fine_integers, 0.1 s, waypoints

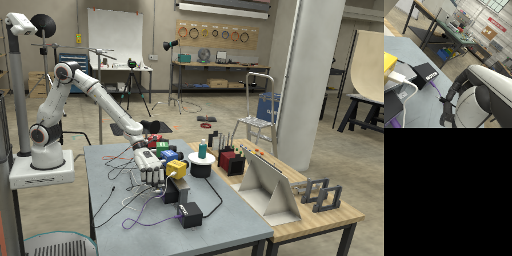R 525 -427 136, 4 -15 -99, 28 -95 15, 0, tips 25 54 153, 27 78 156, 9 64 89, -14 60 80, -31 60 72. Base. Camera 175 -1575 836, 39 87 -31, 92 -39 8
52484,-42722,13611,29576,4334,275,0,2474,5392,15339,2674,7810,15598,915,6404,8934,-1440,6050,7964,-3142,5969,7226,0,0,0

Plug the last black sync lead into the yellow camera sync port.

56128,-36662,15611,28503,8041,831,0,2858,7718,14019,3090,5533,14084,912,6406,8925,-1459,6081,7919,-3044,5885,7326,-21,-7,1
